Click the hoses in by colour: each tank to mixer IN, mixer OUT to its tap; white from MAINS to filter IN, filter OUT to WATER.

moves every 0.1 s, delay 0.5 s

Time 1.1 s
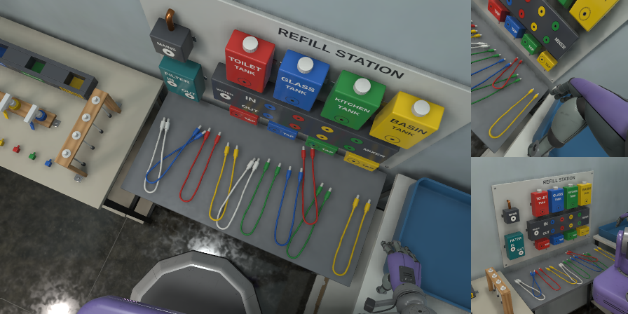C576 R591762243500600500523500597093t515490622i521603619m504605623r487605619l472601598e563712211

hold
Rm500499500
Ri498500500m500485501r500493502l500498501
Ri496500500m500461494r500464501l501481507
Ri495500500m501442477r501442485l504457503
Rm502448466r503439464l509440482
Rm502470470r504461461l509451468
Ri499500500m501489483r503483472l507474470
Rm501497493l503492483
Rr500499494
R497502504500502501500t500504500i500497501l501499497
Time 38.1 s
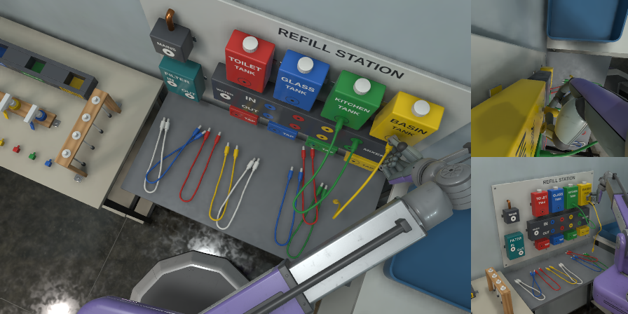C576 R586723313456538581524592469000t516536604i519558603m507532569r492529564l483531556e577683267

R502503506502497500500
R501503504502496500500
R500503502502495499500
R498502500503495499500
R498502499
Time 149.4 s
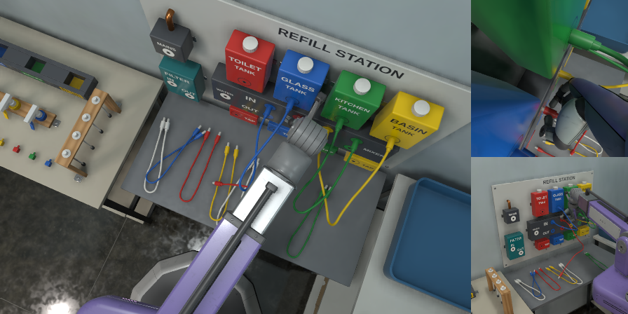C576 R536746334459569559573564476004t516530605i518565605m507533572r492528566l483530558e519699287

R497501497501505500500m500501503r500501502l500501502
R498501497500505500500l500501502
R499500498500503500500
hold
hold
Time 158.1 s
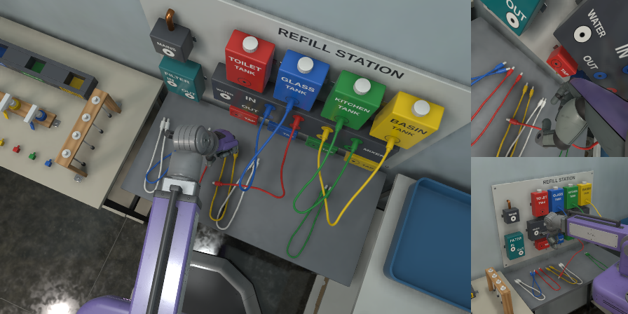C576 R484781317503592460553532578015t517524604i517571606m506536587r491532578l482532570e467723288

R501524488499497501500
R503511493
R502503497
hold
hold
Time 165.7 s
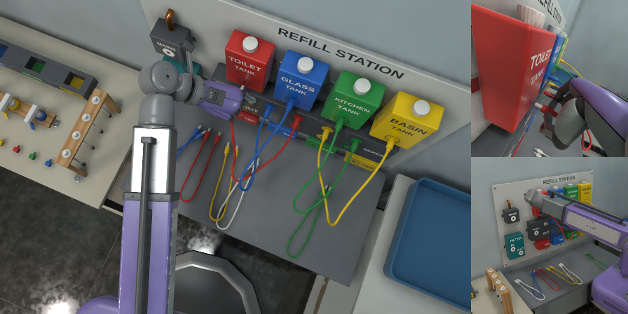C576 R499725342529592528591483462000t518536606i519557603m507533570r492528564l483531556e457691310

R503497504
R503498505499499500500
R503499506t502512491m500501501l500500502
R504500507500500500500
R504500507501501500500t502513490i502485490r499501500
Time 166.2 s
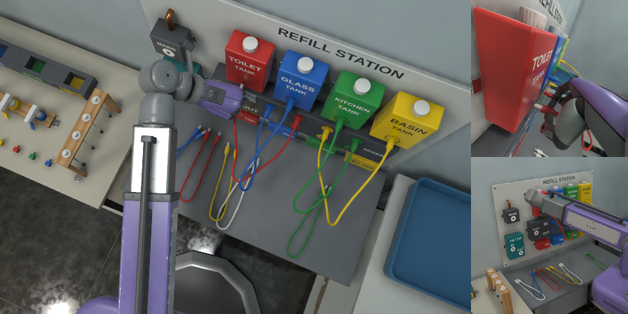C576 R499725343528592527591483464000t517536605i520558604m507532569r492528563l483531555e457690311

R503500509502502499500t503516488i503482487
R503501510504503498500t504519486i504480485
R503501510505504498500t504521483i505479482
R504501511506504498500t505524481i506477480r500500499
R504501512505503498500t506526479i506476478
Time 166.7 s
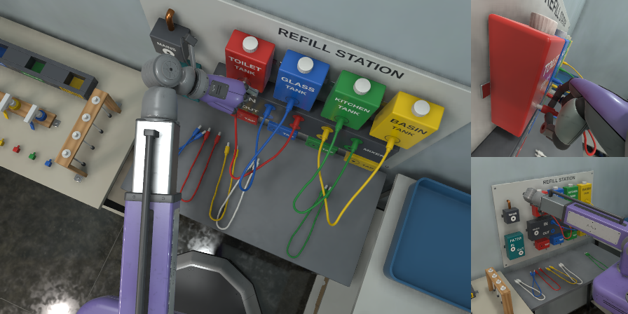C576 R500725346528592527592482464000t516536605i520558604m507532570r492528563l483531556e459690314

R504502511503502499500
hold
R503501508
R503500506
R504500506499499500500
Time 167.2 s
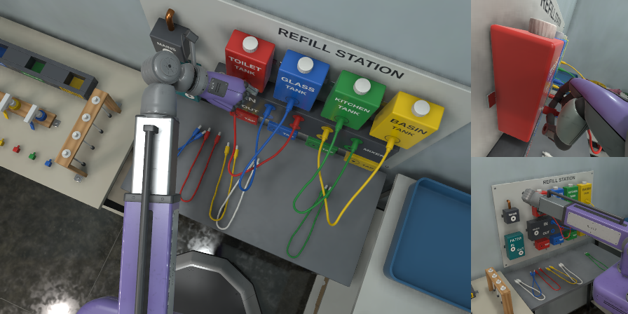C576 R501724348533589532588483457000t512537604i519558603m507532570r492529564l483531556e458691317

R504500505499498500500
R504500503499496500500
R502500500499496500500
R500500498499496501500
R499500497499497501500
R500500497
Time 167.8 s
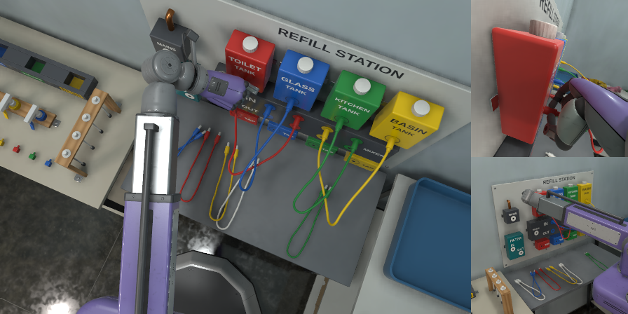C576 R502725349534588533588483456000t512537605i519558603m507533570r492529564l483531556e458692317

hold
hold
Rt505520485i504482486
Rt501506497i501494497
Rt500499500i500501500r500500499
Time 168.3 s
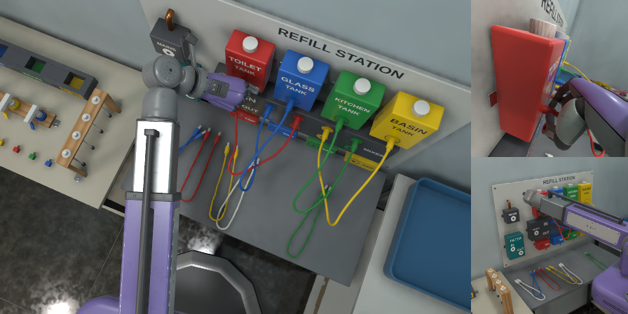C576 R501725349532588534590483461000t515537605i519558603m507533570r492529564l483531556e458691314

Rr500500501
Rt500499499i500501500r499500500
Rt500499499r500500499
Rt500496500i499502500r500500499
Rt500493499i498507501m500501506r500500503l500500502
Rt502494500i498508502m500502509l500500508
Rt502498499i499505502r499501509l500500506
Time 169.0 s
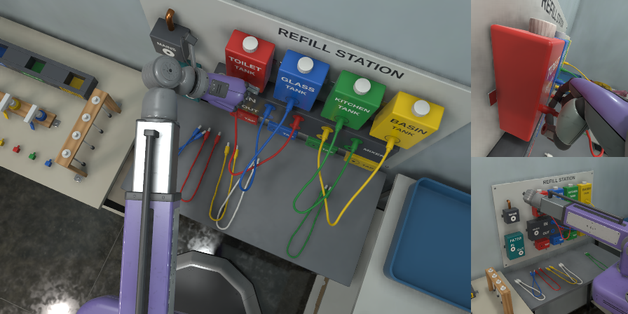C576 R501725348532589534591483461000t515534606i519560604m507533570r492529564l483531556e458691314

R500498499i500501500m499501507r500501506l500501509
R499494498t501501499i500499500m499502505r500501504l500501505
R497490496m500501503r500501503l500501505
R492483494m500501503r500501503
R487478491m500501503r500501503
R482477489r500501502l500501502
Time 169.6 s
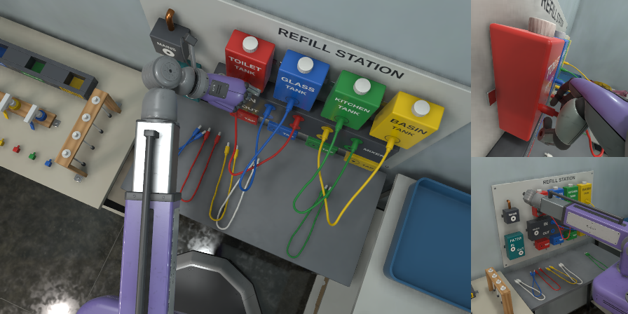C576 R501725348532589534591483461008t517528605i518568606m507534578r492529571l482531562e458691314

R478480487m500501503l500501502
R474489486
R473502484501501501500l500500502
R472522483501503502500m500500501
R472540481502504502500
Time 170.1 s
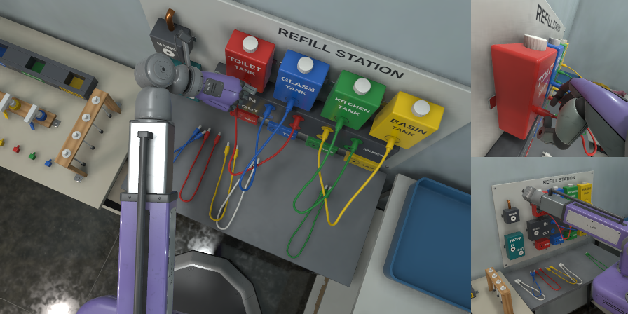C576 R497718346531589534591483461007t517529604i518567605m506536584r492531577l482532568e454685311

R475552480502505502500
R482557480502506502500
R494561480502507502500
R507561482503507502500
R521559483503506502500
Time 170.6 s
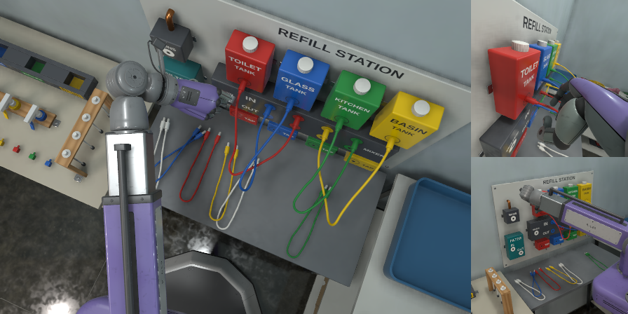C576 R483719339531588535590484459007t517529604i518567605m507536586r492531578l482532570e442689304

R530556484502505502500
R537554484501504502500
R540551485501503503500
R543548486501503502500
R546546485501503501500
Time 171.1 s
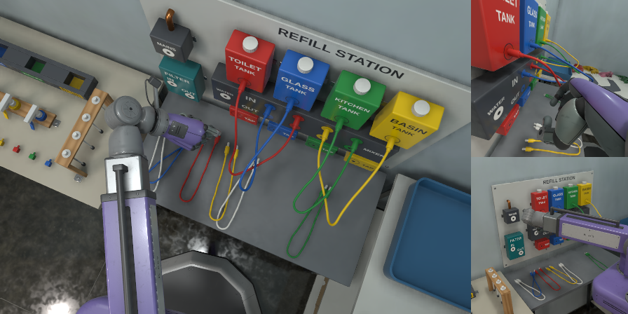C576 R479750329534587536585488449007t517529604i518567605m507536586r492531578l482532570e441714297

R548544486502504499500
R549543485502504498500
R550541485502505498500
R552539485501506498500
R554537485501506498500
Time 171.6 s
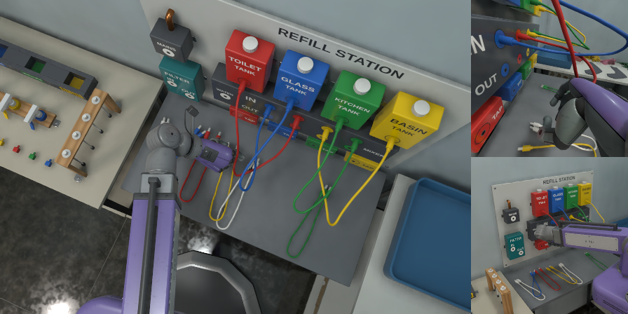C576 R498777322533587536582492443007t517529604i518567605m507536586r492531578l482532570e458734292

R556535485500506499500
R558530483500507501500
R560525483501507502500
R562518481501507503500
R559512482501507504500
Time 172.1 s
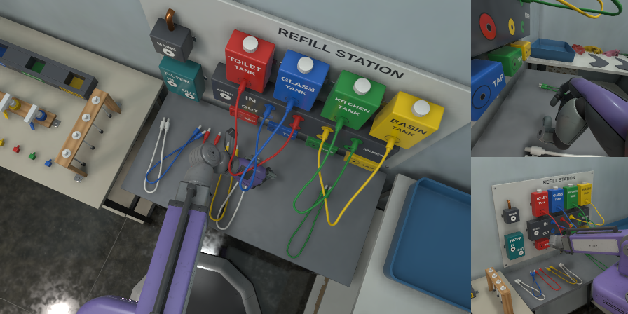C576 R524798315538585536577492436007t517529604i518567605m507536586r492531578l482532570e478753289

R550510484502507505500
R538509488502506504500
R521508494501503502500
R508506498
R501504499
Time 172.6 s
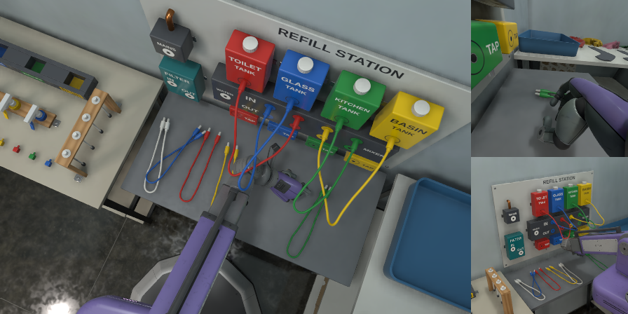C576 R553812306539586532569496428007t517529604i518567605m507536586r492531578l482532570e504762286

hold
hold
R500500500
R500504501
R499509502500501500500
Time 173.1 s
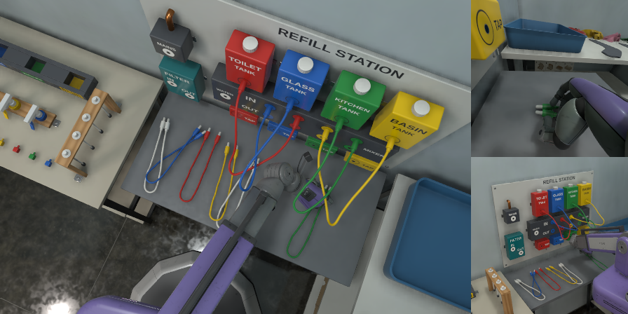C576 R566817302537587532564501423007t517529604i518567605m507536586r492531578l482532570e514765286

R497513503
R496514505
R496510505
R496507504
R498503502
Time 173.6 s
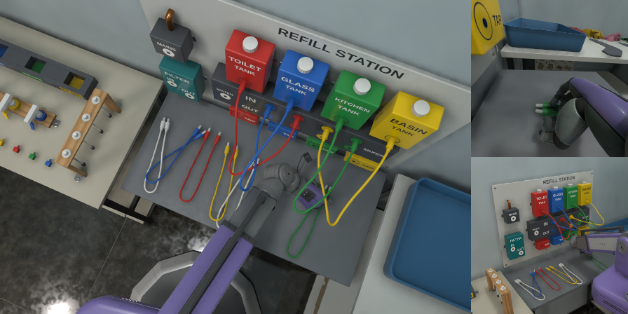C576 R566819302537587532564500423007t517529604i518567605m507536586r492531578l482532570e514767286

Rr499500500
hold
Rm499500501r500499499
hold
Ri500499499
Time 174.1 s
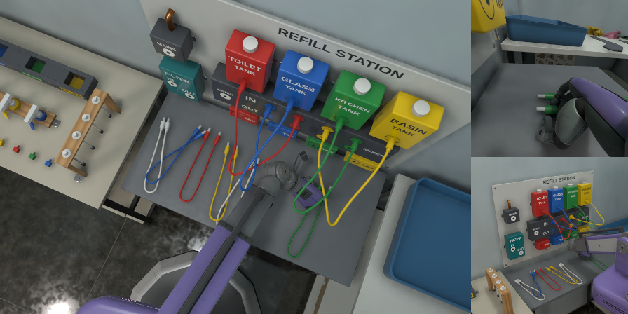C576 R564823304538587531564500423007t517529604i518567605m507536586r491532578l482532570e513770288

Rm500501501
hold
Rr500499498
hold
Rt500502500r500499499
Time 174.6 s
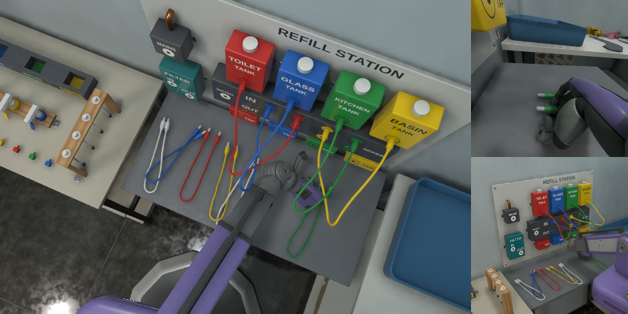C576 R564823304537587531564500423007t517529604i518566605m506536587r491532579l482532570e513770288

Rt500505500i500500501
Rm501500500
Rm501500500
Rt500502500m500499500
Rm499500500
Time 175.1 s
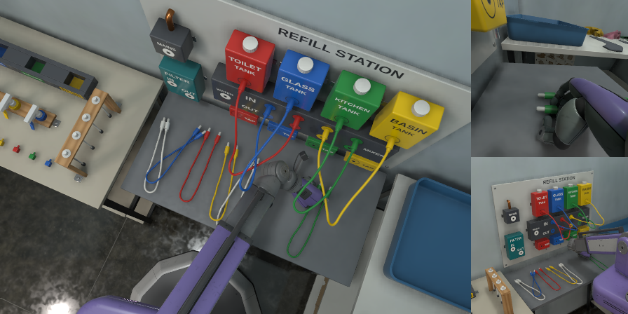C576 R564823304537587531564500423007t517529604i518566605m506536587r491532579l482532570e513770288

Rt500501500
Rt500502500
hold
hold
Rt500501500
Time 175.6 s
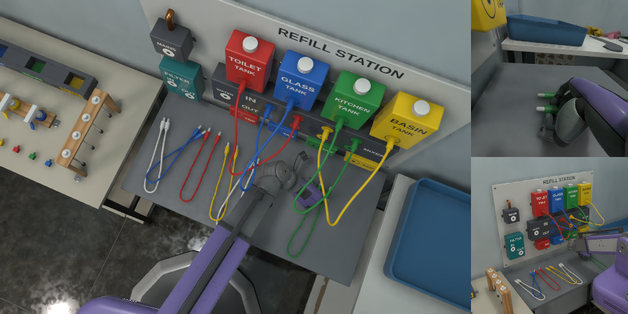C576 R564823304537587531564500423002t517534604i518567606m506536587r491532579l482532570e513770288

hold
Rt500502500
Rt500499499i500498499
Rt502510493i503486492m500499498r501499496l501500498
Rt503519486i505477485m501498496l502499496
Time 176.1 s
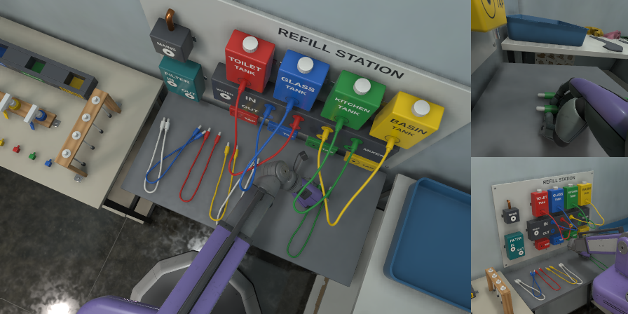C576 R564823304537587531564500423001t517536604i518567606m506536586r491532579l482532570e513770288

R500500501t504525481i506474480m501498496r501499496
R500496500i505477482m500498496r500499496l502499496
R501490497500499500500t505525481i505478484m500498496r500499496l502499496
R505484487500494501500m500499496r500499496
R511481473499488502500t504521485i504482488m500499496r500499496l501499496
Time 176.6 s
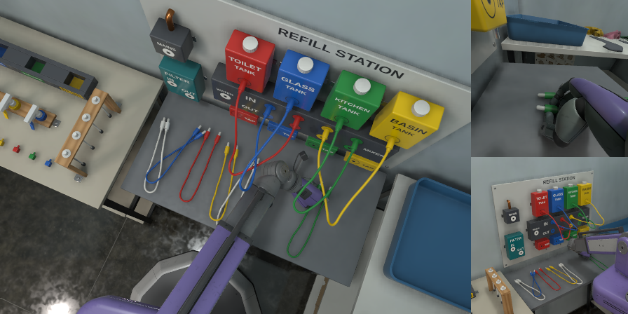C576 R564823304537587531564500423000t517537603i519562603m506535584r491531576l482532568e513770288

R517483456499481503500t503517489i503485491m500499496r500499496l501499496
R521487445499476503500t502512492i502488494m500499496r500499496
R524489443500474503500t502513491i502488493m500499496r500499496l500500497
R528485446501475502500t503516488i503485490m500499496r500499496l500501499
R531478456502480502500t503519487i504482488m500500496r500500496l500501499
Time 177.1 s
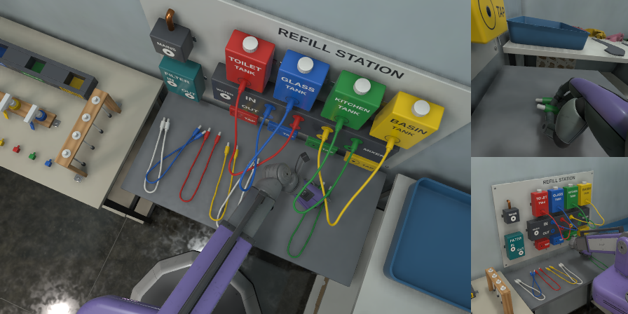C576 R566818299533588533570501429000t517538604i519561603m507533578r492529572l484530562e514765281

R531470467503485503500t503521484i505480485
R528460480505489507500t503522484i504479484m500501498r500500497l500501499
R521453495508491512500t502518487i503483488m500500498r500500497l500501499
R509451513510492518500t501514491i503487492m500500498r500500496l500501498
R499453526512493523500
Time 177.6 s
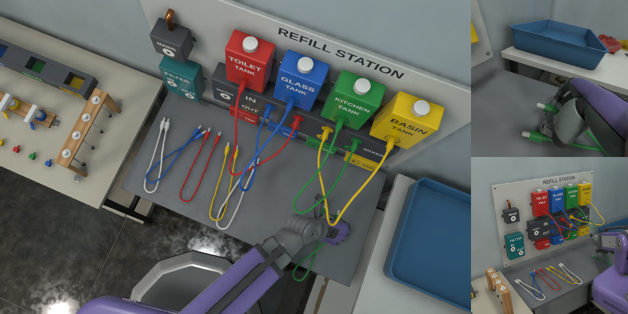C576 R578811274512589543592506462000t518538603i519561603m507531572r492528567l484530558e526756246

R490459534513495527500t502517489i503484489l501500500
R485466536512497530500t502520486i504481486m500501500r499501499l501500502
R483475534511498531500t503522484i505479484
R484481530511500532500t504524482i505477482
R485484527510501533500t504525481i505477481r500500499
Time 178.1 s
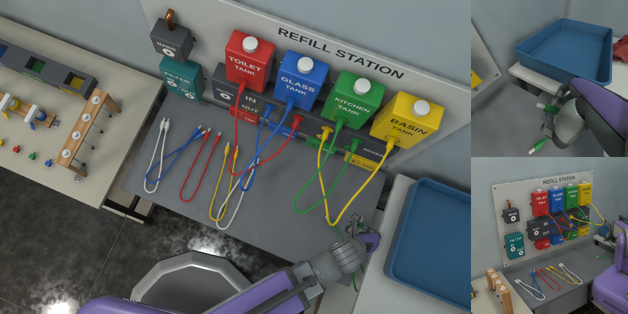C576 R585788274484581556592532479000t518537603i519561603m507532569r492528563l483531555e544735238

R486486525509501533500l500500501
R486487524508500533500
R486487522508500533500
R487487521507499533500
R488488520507498533500
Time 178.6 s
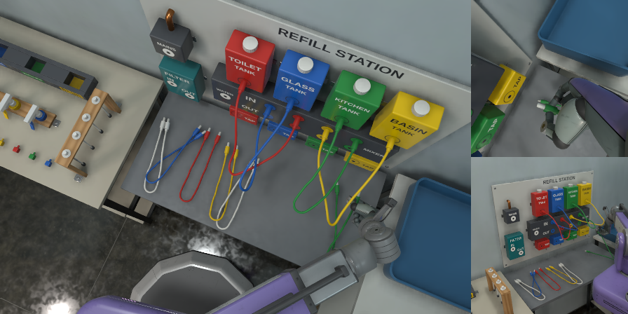C576 R576774291448550569563577492000t517538603i519560603m507532569r492529564l483531556e560726245

R489489520506497533500
R491490519505497531500
R494493520503497524500
R498496519502498517500
R501499516t504522484i505479484
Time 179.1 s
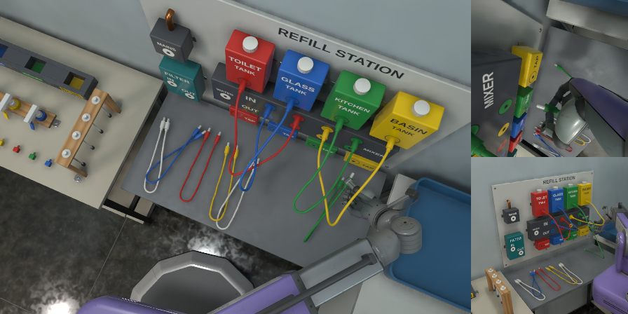C576 R570765302432506573513599504000t517538603i519560603m507532569r492529564l483531556e575732251

R502500511t503518487i504483487m500499499r500500498l501500499
R501500505500500501500t503514491i503486491m500499498r500500497l501500498
Rt502511494i502489494m500499499r500500498l501500499
Rl500500501
Rm500501501r499500500
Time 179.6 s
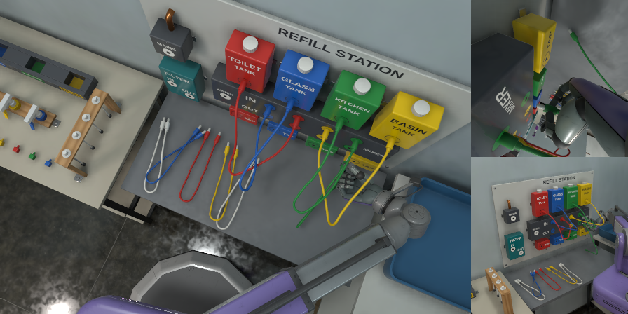C576 R568761312432476570477597510000t517538603i519561603m507532569r492529563l483531556e583740260

R500499500
hold
hold
R499500501499497500500
R500500503498494501500
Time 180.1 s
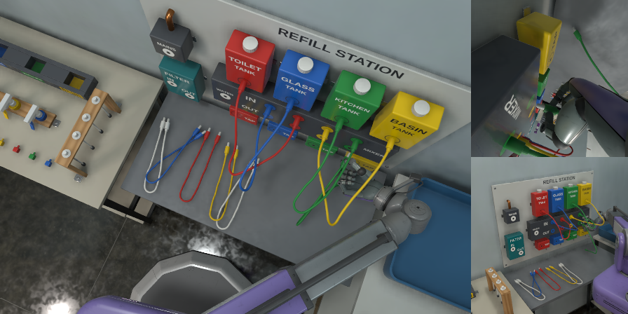C576 R568761313432476570476596510000t517537604i519561604m507532568r492528562l483531555e584741261

R501500505497491501500
R501501507496490502500
R501501507497492501500
R501500506
R502499506500499500500
R502498507
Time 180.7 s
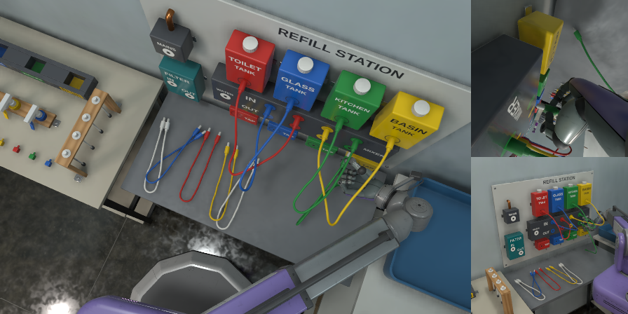C576 R569761313429476566475596507000t517537604i519561604m507532569r492528563l482531555e587741265

R503497507499501501500
R503496507498502501500t502513492i503487491m500500501r500501500l501500502
R503496509496505501500t504516491i504484489
R503497510493507501500t504518489i504482487
R503497510492509501500t505520487i505480484
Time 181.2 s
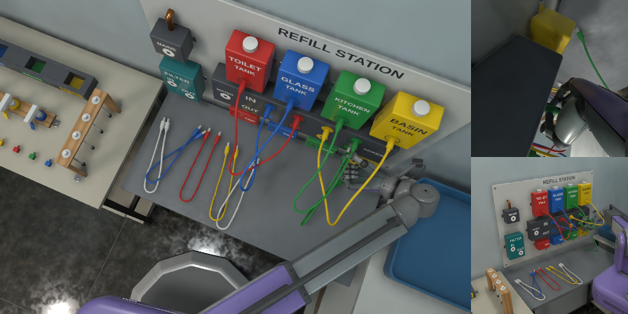C576 R569761317424477561473596502000t517537603i519561604m507532569r492528563l482531555e591741271

R504497511493509501500t507522485i506478481
R504497511495507501500t509525482i506476481
R504497509497504500500
hold
R502498506
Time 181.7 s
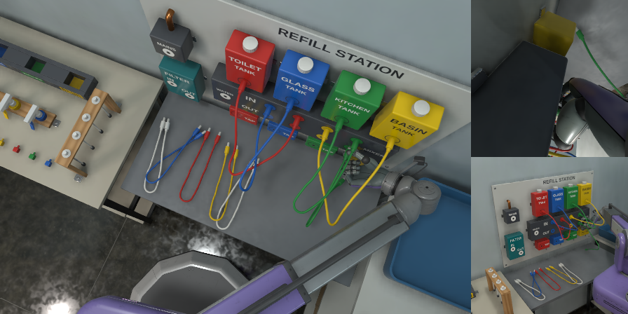C576 R571760319429481567471596496000t513538602i519561603m507532570r492529564l483531556e590739272

R502499507
R502501507502501499500
R501501505503501498500
R500501503503501498500
R499500500503501498500
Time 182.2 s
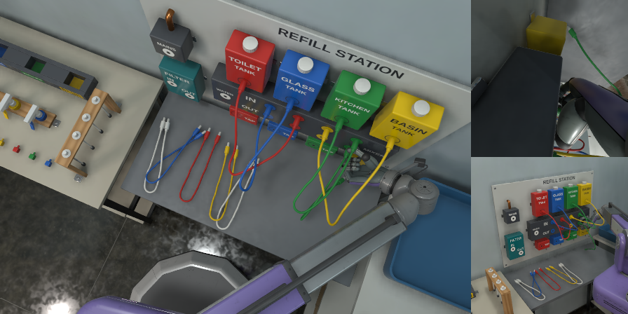C576 R572760321435485574469595492000t512539602i519561603m507532570r492529564l483531556e589737271

R499500497504501498500
R498500497t508525480
R499499498
hold
hold
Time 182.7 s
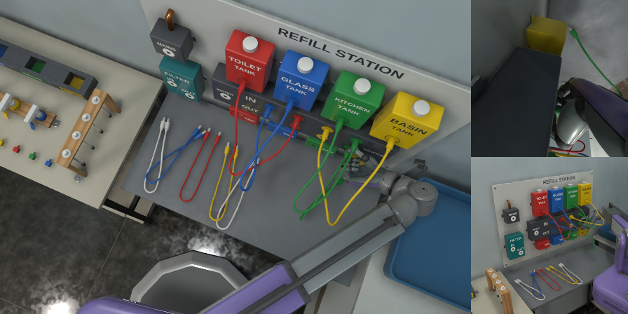C576 R571760321436484575470595495000t513539603i519561603m507532570r492529564l483531556e587738270

Rt508525481
Rt506517490i504483488m500500503r500500503l500500502
Rt504501498i500498498m500501507r500499506l500500506
Rt503489501i499508501m499503514r499502508l500501512
Rt502487502i498510502m500502509r499501507l500500507
R499499499t501487502i498510502
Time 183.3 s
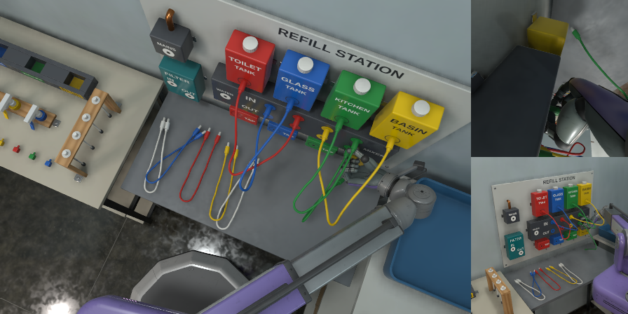C576 R571760320436482574472596498000t514539603i519561604m507532571r492529564l483531557e587738269

Rt500494500i499504501m500501503r500501503l500501502
Rr500501503l500501502
R500499499t500501499i500499500m499501504r500501504l500501502
R502500497m500502504r500501503l500501504
R506501493m500502504
R510503485
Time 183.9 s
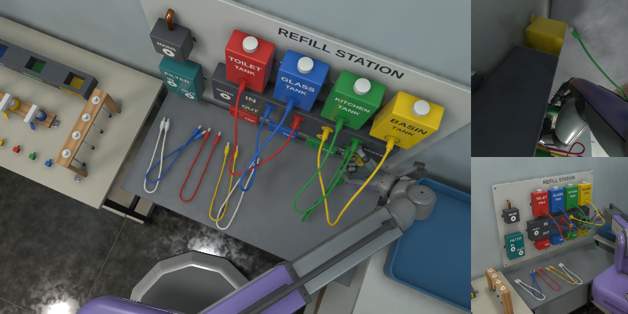C576 R571760320436482575472596498014t517524605i517572606m507534582r491530574l482531566e587738268

R513504479500500498500m500501501
R513505475499500493500
R512506474498500486500
R513508475496499478500
R515510477495499472500
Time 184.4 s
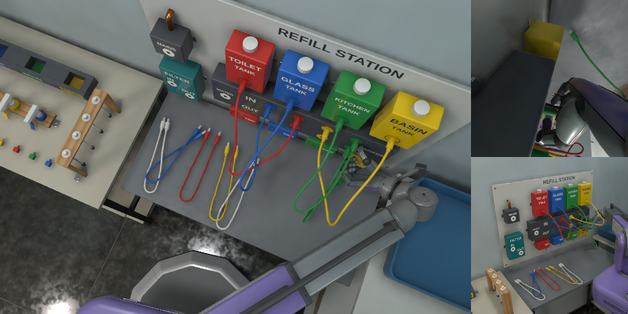C576 R574761317436482575472596498014t517525604i517571606m506536587r491532579l482533570e589739266

R519513475494498469500
R522515471494498471500
R524518467495498480500
R523519467497499490500
R518516473500500499500
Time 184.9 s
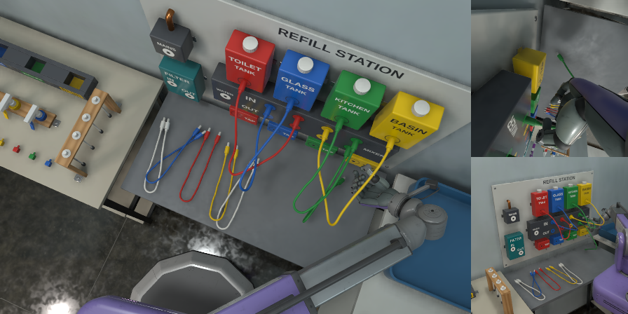C576 R581766305433504574499600494013t517525604i517571606m507537587r491532579l482533570e589733256

R511511482501500504500
R504505492501500504500
R501501498
hold
hold
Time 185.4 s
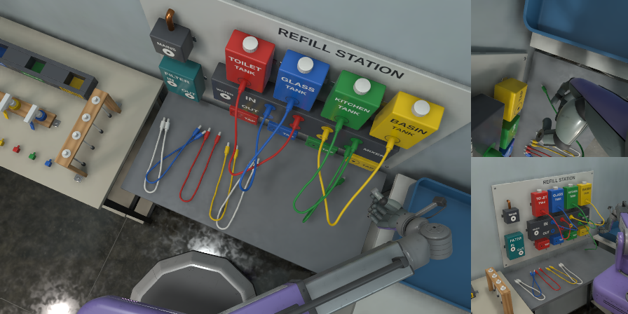C576 R592776289435526572526596489013t517525604i517571606m507537587r491532579l482533570e590733245

hold
hold
hold
R498499500
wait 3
B499501500
B491506500
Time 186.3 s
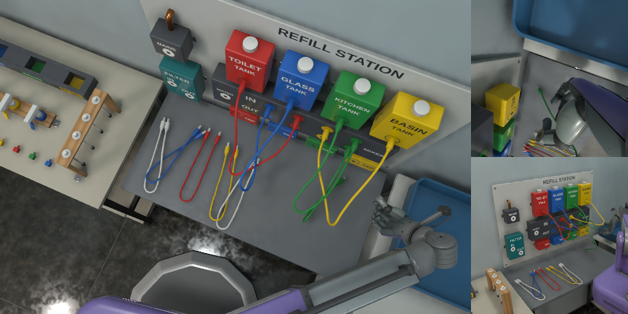C576 R593777288435524572524597490013t517525604i517571606m507537587r491532579l482533570e593735244

B478514500
B466522500
B462525500
B467522500
B478514500
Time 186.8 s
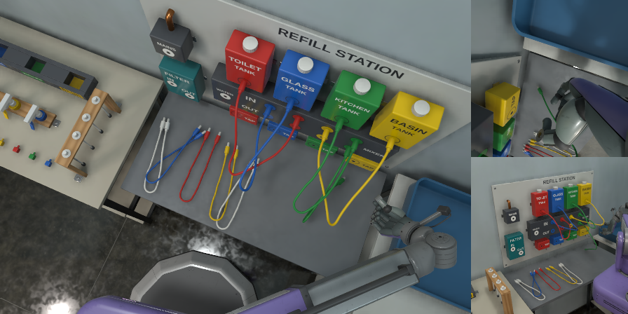C576 R592777287435524572523597489013t517525604i517571606m507537587r491532579l482533570e592735243

hold
hold
hold
hold
hold
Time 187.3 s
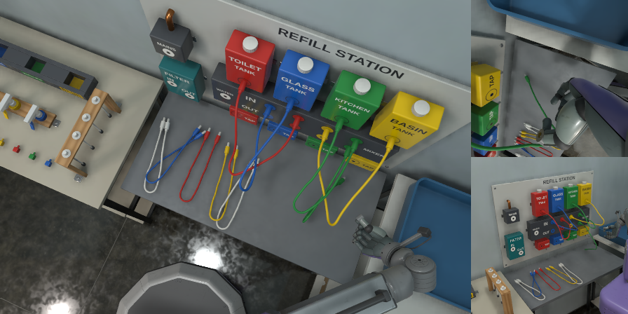C576 R578776273435524572524597490013t517525604i517571606m507537587r491532579l482533570e578735229

hold
hold
R495504496497500496500t500501500i500498500
R490510492493501492500t501502500i501497499m500499499r500499498
R481519485486501485500t500501500i500499500r500500499
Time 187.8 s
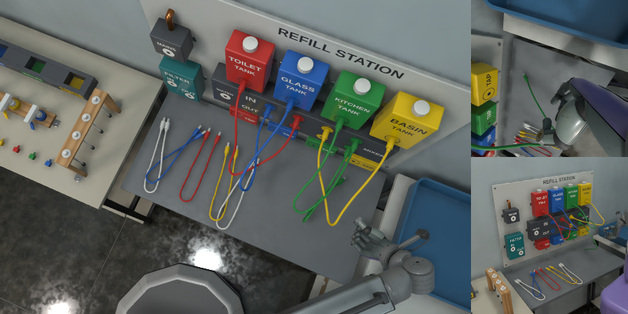C576 R578777274435524572524597490013t517525604i517571606m507537587r491532579l482533570e578735229

R473528478481501479500
R467534472477501475500
R463536470475501473500
R459536472474500473500
R455533476474498473500
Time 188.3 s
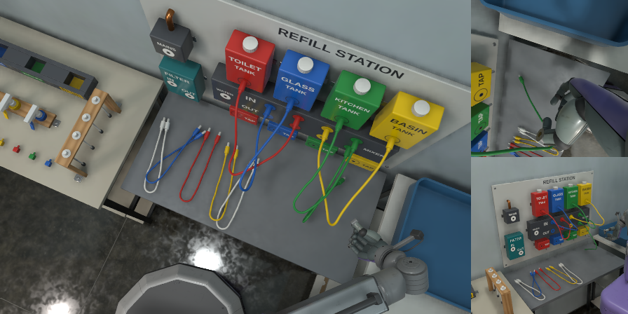C576 R575782270438537570533592481011t517526604i518569605m507536587r491531578l482533570e570734229

R452527488474496473500
R449521503475494473500
R449515523478491473500
R452511538481489473500
R461507548484487473500
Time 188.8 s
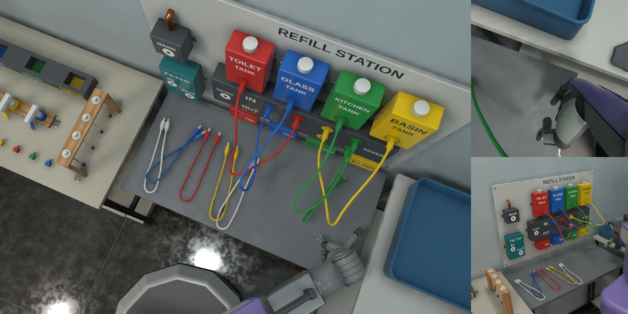C576 R557801256465583544567555449011t517526604i517569606m507536586r491532578l482533570e532739233

R472503553486484472500
R491499555487482472500
R508495555486480473500
R523492555484480476500
R532490555482481478500
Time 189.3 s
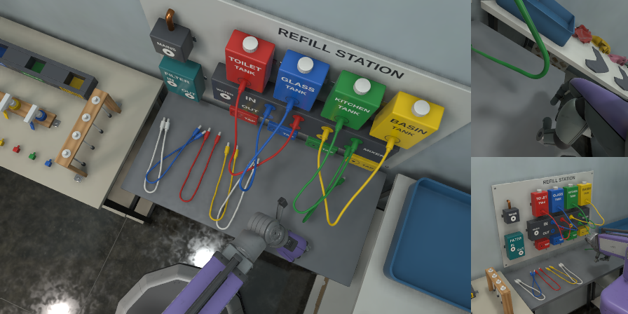C576 R535809267506599508587498452011t517526604i517569606m507536586r491532578l482533570e492751254

R541490551483484482500
R548492544485486486500
R556498532492490494500
R562506520500493503500
R559512505511498512500
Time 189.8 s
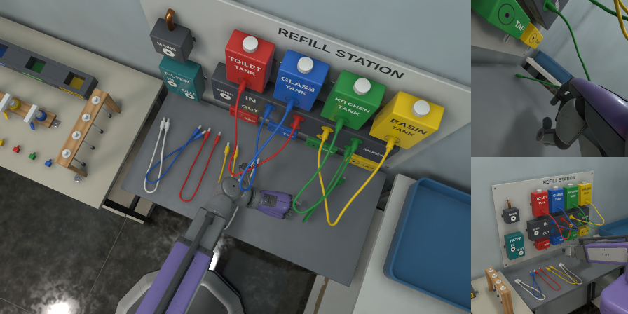C576 R541806294549587491586450489011t517526604i517569606m507536586r491532578l482533570e482766277

R552515494519502519500
R538512487524507521500
R526508486526510521500
R513508489522510517500
R506508494516509513500
